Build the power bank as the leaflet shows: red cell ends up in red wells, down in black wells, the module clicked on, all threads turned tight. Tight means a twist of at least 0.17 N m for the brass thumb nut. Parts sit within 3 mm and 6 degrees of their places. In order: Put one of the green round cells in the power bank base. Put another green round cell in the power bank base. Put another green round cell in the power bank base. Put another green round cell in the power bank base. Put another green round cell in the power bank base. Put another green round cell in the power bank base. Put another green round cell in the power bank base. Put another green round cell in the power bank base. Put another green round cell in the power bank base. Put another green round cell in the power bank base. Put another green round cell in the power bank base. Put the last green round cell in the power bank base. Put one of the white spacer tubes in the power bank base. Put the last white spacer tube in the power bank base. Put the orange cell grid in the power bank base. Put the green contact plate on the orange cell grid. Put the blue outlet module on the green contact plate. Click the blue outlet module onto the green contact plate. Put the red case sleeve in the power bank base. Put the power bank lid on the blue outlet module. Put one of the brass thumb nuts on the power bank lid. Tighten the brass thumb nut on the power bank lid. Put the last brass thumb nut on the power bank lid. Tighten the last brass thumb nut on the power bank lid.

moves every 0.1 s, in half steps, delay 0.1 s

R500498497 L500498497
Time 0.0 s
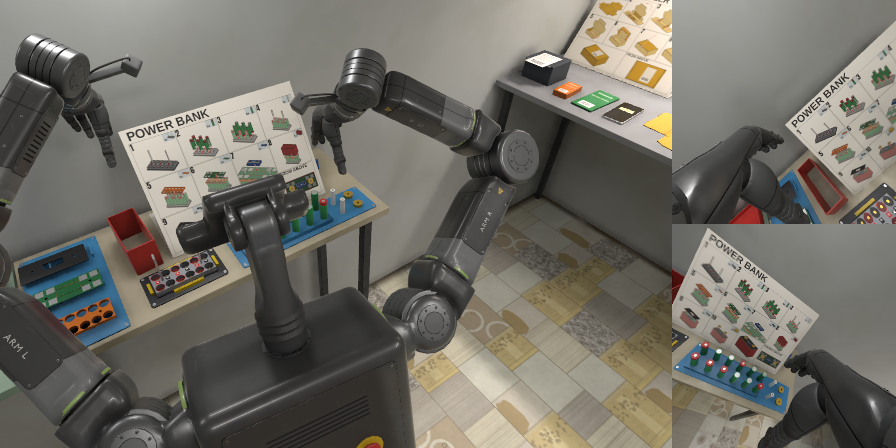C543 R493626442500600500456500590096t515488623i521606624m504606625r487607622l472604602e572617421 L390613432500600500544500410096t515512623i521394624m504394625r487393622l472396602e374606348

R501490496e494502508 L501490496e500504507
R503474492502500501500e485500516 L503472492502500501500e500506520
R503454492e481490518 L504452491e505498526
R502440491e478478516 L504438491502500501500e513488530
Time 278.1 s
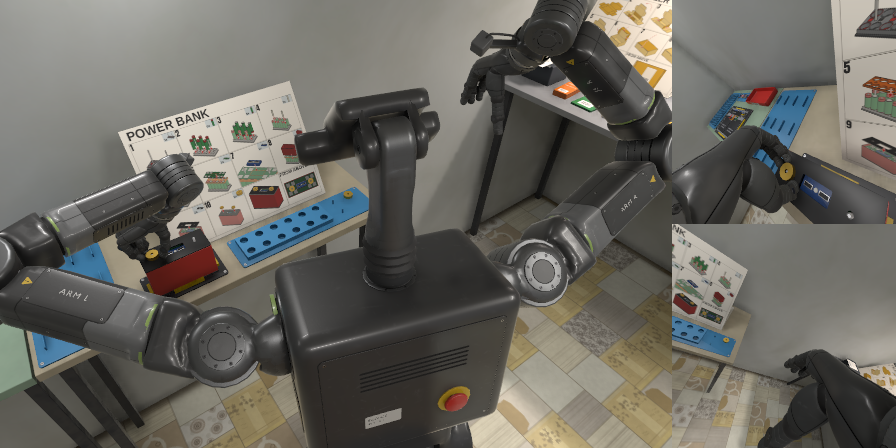C543 R565604442500600500473500596096t515488623i521606624m504606625r487607622l472604602e632607410 L402663410500600500600500498026t516474624i523434626m506433625r490459556l478458551e382610346

Lt499497501i501505500m500504501r500501510l501503509
Ll501502508
Lt500496500i500501500m501504500
L501502498500504500500t500494500m501503500
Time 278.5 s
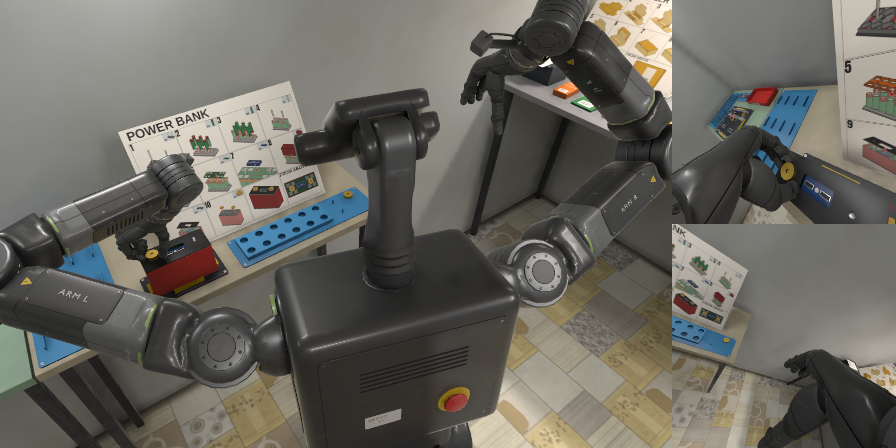C543 R565604442500600500473500596096t515488623i521606624m504606625r487607622l472604602e632607410 L402663410500600500600500498022t515473625i524436626m506436626r490460566l479461559e381610346

L500502500500534500500t501487497i499508498m500506498r500500499l500500499
L500502500498578499500t503471489i498517494m499514494r500500497l500500498
L498502499500610497500t504462481i497524491m499519490l501500497
L501502498501622498500t503467485i497520493m499516492r500500497
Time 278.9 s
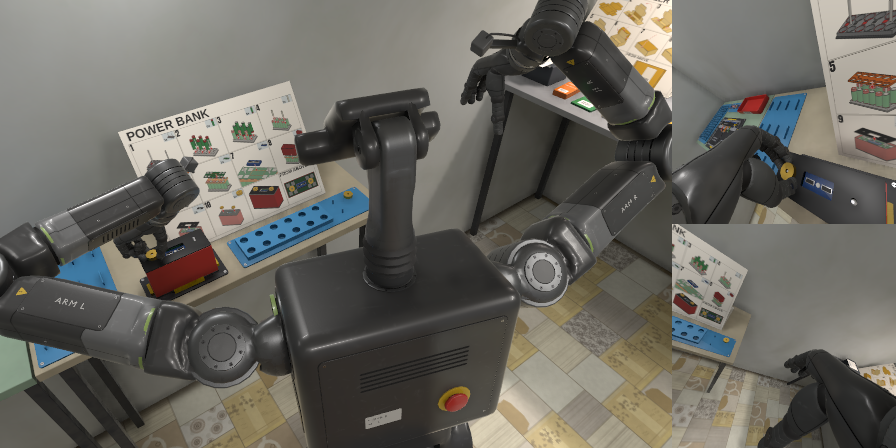C543 R566605442500600500473500596096t515488623i521606624m504606625r487607622l472604602e631607410 L402663410500600499594500466015t516468624i525438625m506439625r490460564l479461558e379617334

L501500498502622501500t502472488i496516494m499513493r500500497l501499497
L502500501502618501500t501480493i495510497m499509496r500500497
L502502501500612500500t500489496i497507498m500505498r500500497l500500498
L502500501501610498500t500495498i498505499m500502499r500500497l500500498
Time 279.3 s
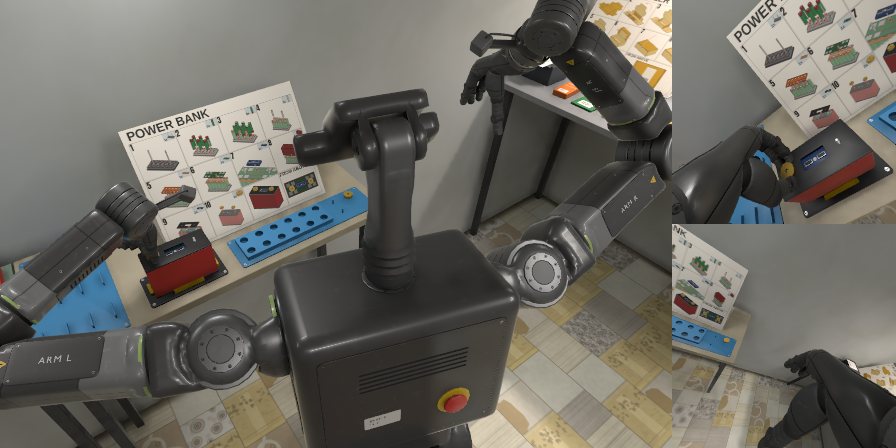C543 R565604442500600500473500596096t515488623i521606624m504606625r487607622l472604602e632607409 L402663410500600499541499409015t516468624i525439625m506439625r490460561l479460555e380629315

L501502498501610498500t499496499i499504499m500501500l500500498
L501502498503608500500t500494499m500502499r500499498l500499498
L501502498502608501500t500488497i498507498m500505498
L503502500500612500500t501481493i498511496m500508496l500499499
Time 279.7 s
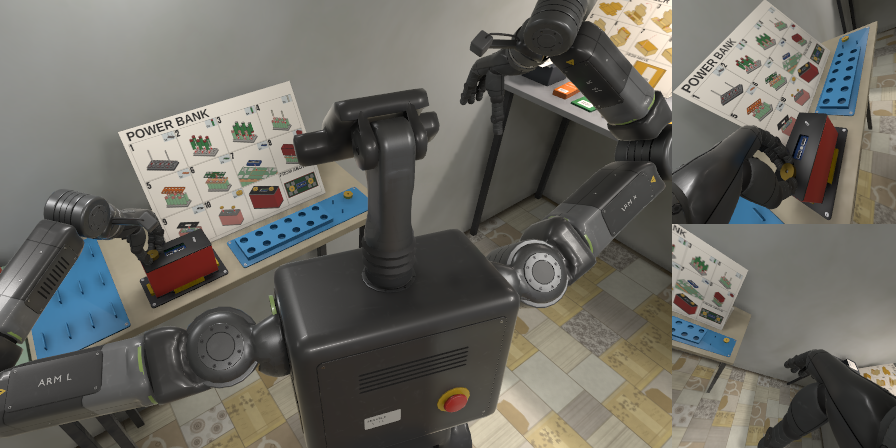C543 R565604442500600500473500596096t515488623i521606624m504606625r487607622l472604602e632607409 L402663410500600500471500404017t516470624i524438626m506439625r490459558l479460553e381631314

L501502498500616500500t501483494i498510497m500507497r500499499l500499499e489458562
Re502496494 L501502498500620500500t501483494e491444578
L501500498500622500500t501479492i498511496m500509496r499499499l500499499
L501500498500624500500t502476491i498512496r499499499
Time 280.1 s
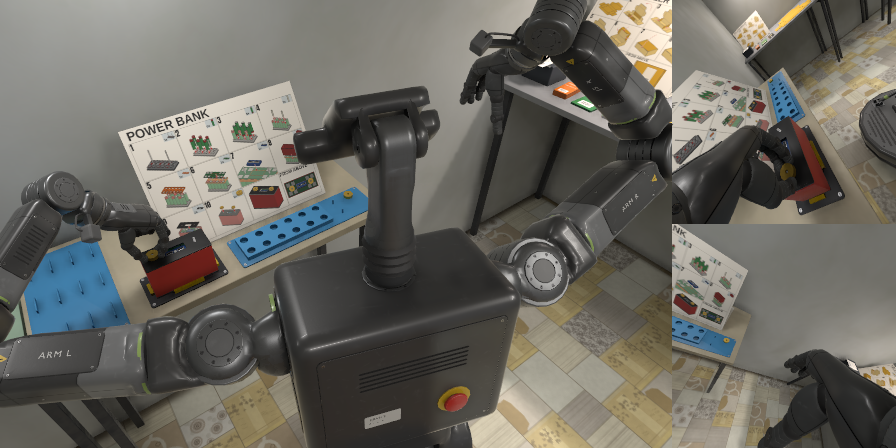C543 R565604442500600500473500596096t515488623i521606624m504606625r487607622l472604602e632606409 L402663410500600500412500453015t516470624i524439625m505439625r490458557l478459552e379621328

L502500501500624500500t501476491
L503500500500624500500m501509496r500499499e515458609
L503500500500622500500t501480493i498511497m500508497
L501500498500586500500t500491498i499504499m500503499
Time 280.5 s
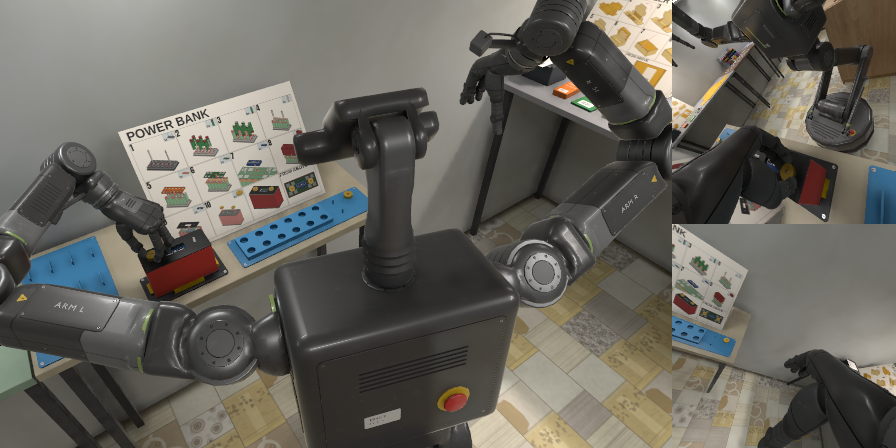C543 R565604442500600500473500596096t515488623i521606624m504606625r487607622l472604602e632606409 L402663410500600500403500524015t516469624i524439625m505440625r490458556l478458551e380615344

L501500498500542500500t500501500i500499500m499500500r500501500
Lm500498500
L501500498501500498500t499501500i500498500m500497500
L501500498503464500500t499501500i500497500m500497500
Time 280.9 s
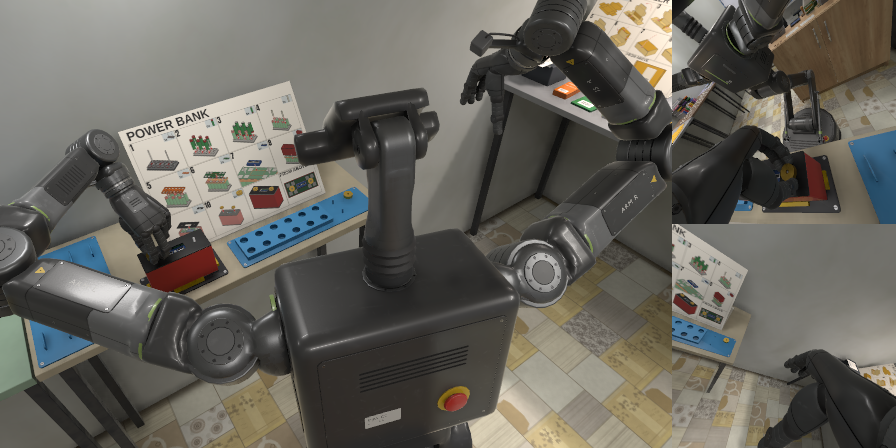C543 R565604442500600500473500596096t515488623i521606624m504606625r487607622l472604602e632606409 L402663410500600500419500558018t516472624i524438625m505439625r490458556l478458551e382613352

L500500500502418501500t499503500i500495500m500496500e487512435
L498500499500388500500t500503500
L498500499501380498500t501503499i500496500
L500500497503378500500i500497500
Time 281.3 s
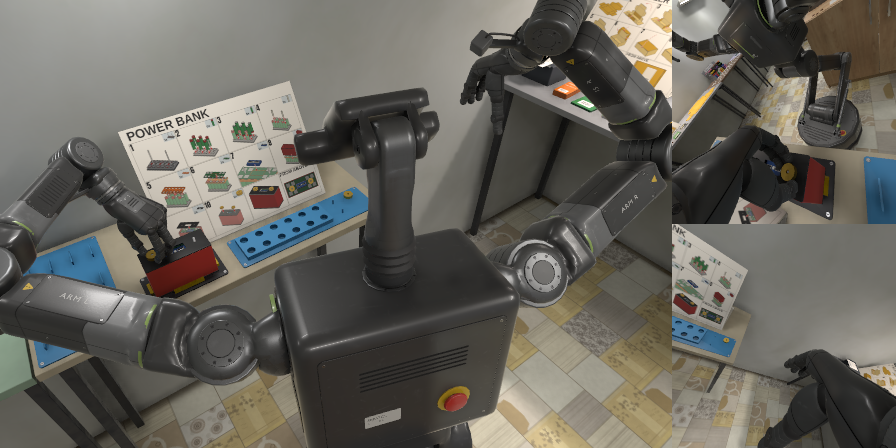C543 R565604442500600500473500596096t515488623i521606624m504606625r487607622l472604602e632606409 L402663410499600499400499507025t515474624i524434625m505434625r490458556l478458551e379617338

L500500497503376500500t501502499
L500500500503380500500t500499500
L499500502503382500500
L499500502502386501500
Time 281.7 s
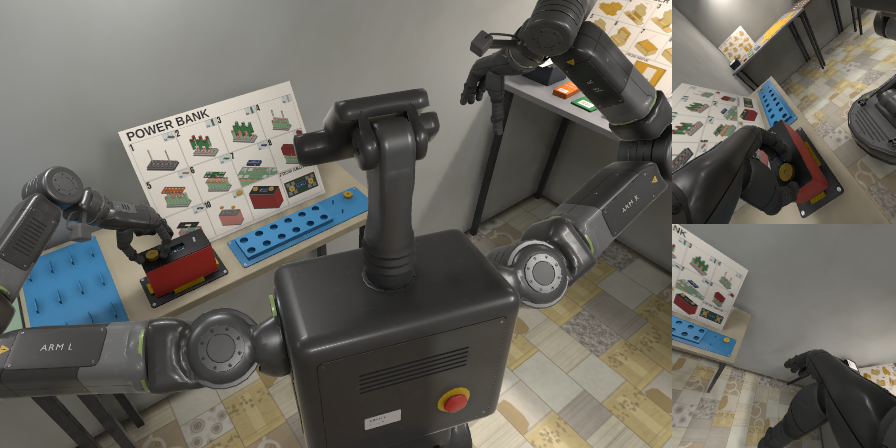C543 R565604442500600500473500596096t515488623i521606624m504606625r487607622l472604602e632606409 L402664410500600499427499432027t516475623i524433625m505434625r490458556l478458551e380628318

L500500500502390501500i500498501
L500500500502394501500
L499500502502392501500
L499500502500392500500
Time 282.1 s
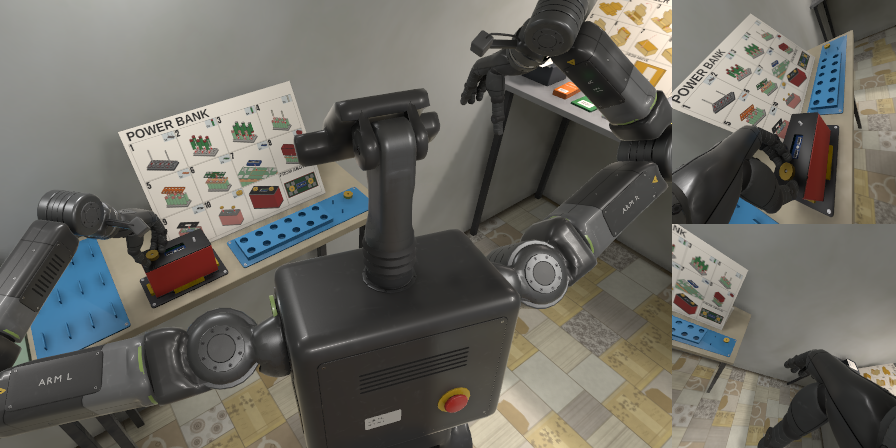C543 R565604442500600500473500596096t515488623i521606624m504606625r487607622l472604602e632606409 L402663409500600500493500400026t516474624i524433625m505434625r490458556l478458551e381632312

L499500502500392500500
Re498500499 L499500502499390502500e487448568
L499500502499386502500i500499501
L497500500499380502500i500499501
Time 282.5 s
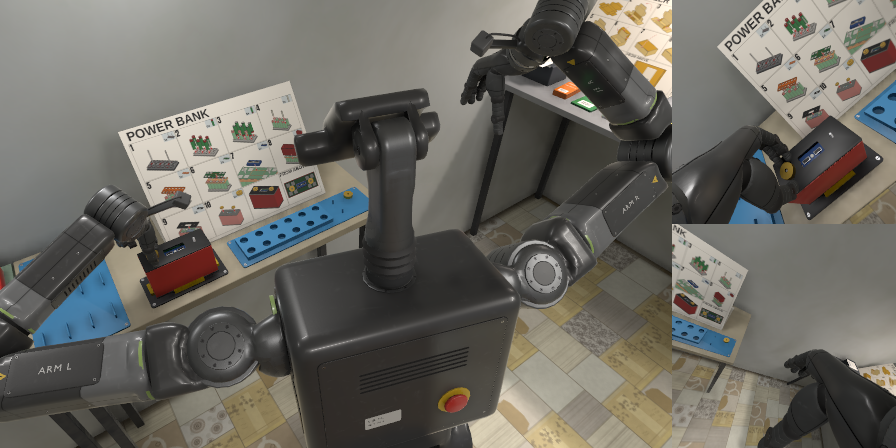C543 R565604442500600500473500596096t515488623i521606624m504606625r487607622l472604602e632606409 L402663410501600500562499421026t516474624i524433625m505434625r490458556l478458551e379623323

L500500500499378502500e507416623
L501500498499382502500
L501500498498418503500i499500500
L500500500499462502500
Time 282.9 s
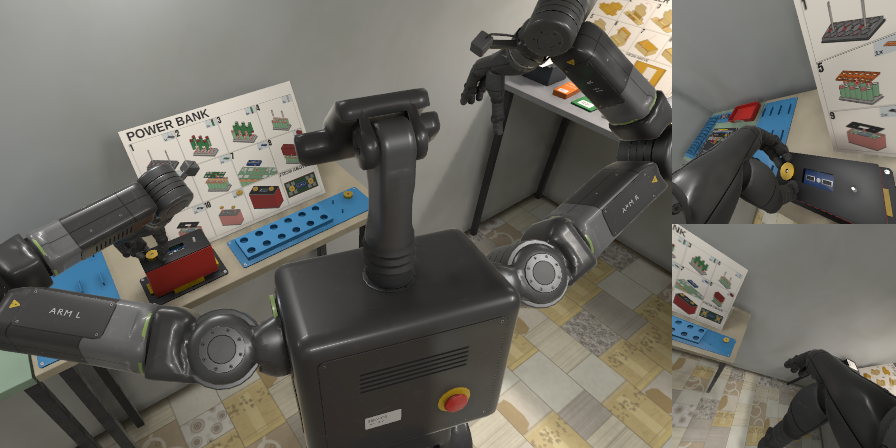C543 R566605442500600500473500596096t515488623i521606624m504606625r487607622l472604602e632606409 L402663410500600501599500489026t516474624i524433626m505434625r490458556l478458551e381610344

Li500500499
L498500496
hold
hold
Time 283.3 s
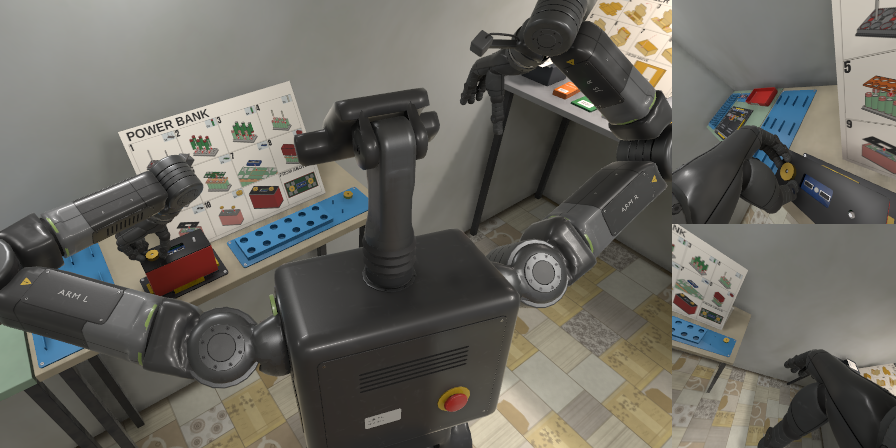C543 R565604442500600500473500596096t515488623i521606624m504606625r487607622l472604602e632606409 L402664410500600501600500497026t516474624i524433625m505434625r490458556l478458551e381610345

L502498501t499500501i500501501m501501501r500502510l501503509
L500498503t499498501i500503501m501504501
Lt499497501i500504500m501504500
L500498500498508499500t500495500i500505500m501504500
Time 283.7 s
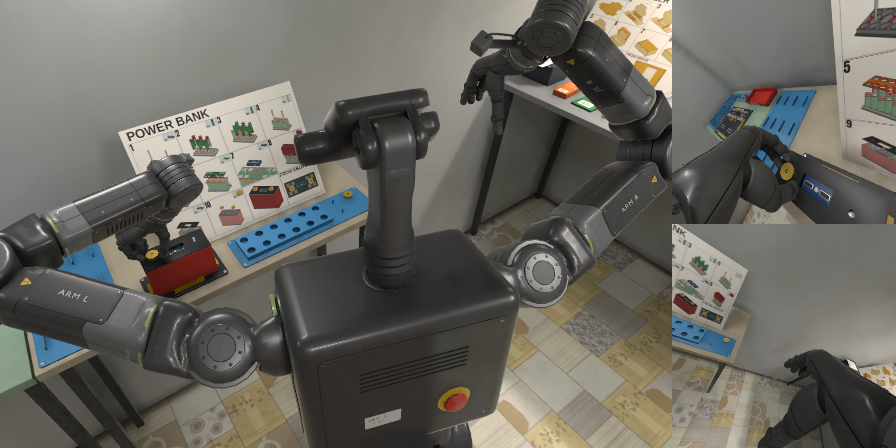C543 R565604442500600500473500596096t515488623i521606624m504606625r487607622l472604602e632606409 L402663410500600500600500497023t515474624i524434626m506436626r490460565l479461559e382610346

L501500498498544499500t500495500m500501500
L501500498500586500500t501491498i499504499m500505498r500499499l500500499e484542415
L501500498501612498500t502475490i498512495m499513494r500500498l500500498
L501500498501618498500t504463482i497519492m499519490r500500497l501500497
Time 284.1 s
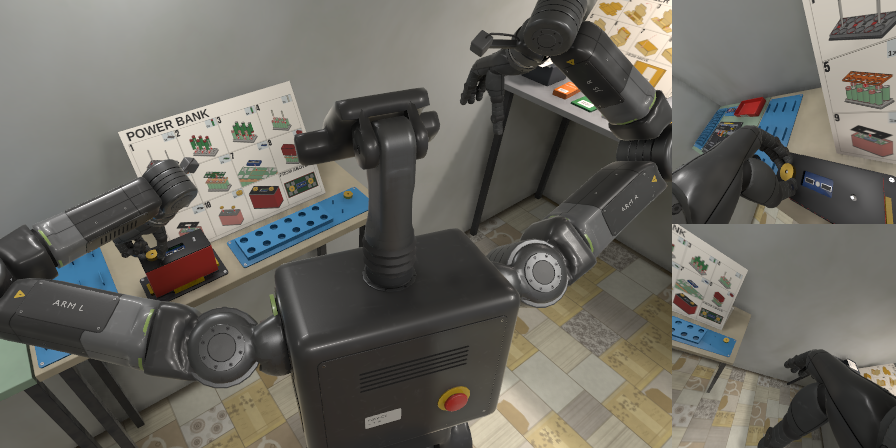C543 R565604442500600500473500596096t515488623i521606624m504606625r487607622l472604602e632606409 L402663410500600499592500461018t516470625i523438626m506437626r490460566l479461559e379617333

L500498500502616501500t502469486i498516494m499517492r500500497
L500498500502610501500t501472489i498515495m500516493r500500497l501499497
L499498502503592500500t500473489i498514495r500500497
L499498502503570500500t500476491i498512496m500514494r500500497l500500498
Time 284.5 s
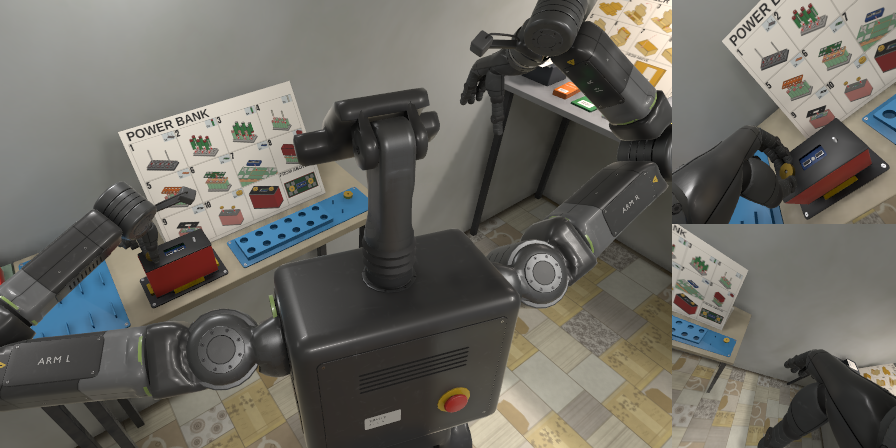C543 R565604442500600500473500596096t515488623i521606624m504606625r487607622l472604602e632606409 L402663410500600499539499408015t517468624i524439625m506438625r490460562l479461556e380629315

L500498500502556501500t499484495i498507498m499509497r500500497l500500498
L500498500500554500500t498492497i499503499m500505498l500500498
L500498500500554500500t497497499i499501500m500503499r500499497l500499498
L499498502500552500500t497495498i500502499m500504498r500499498
